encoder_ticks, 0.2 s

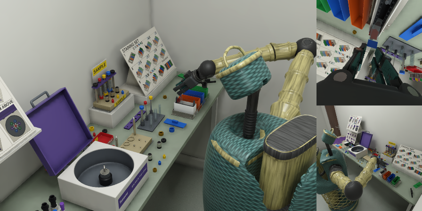R joints 150 61 40 132 -107 -49 48, 681 -252 959, 70 16 -70, -39 90 -18, 25. Torso joints 432. Base. Camera -598 977 1922, 66 -55 -52, -65 -76 -2
3755,2743,2507,3548,826,1485,2594,25,432,0,0,2048

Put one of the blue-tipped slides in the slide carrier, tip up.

3754,2742,2507,3548,826,1486,2595,22,432,0,0,2048
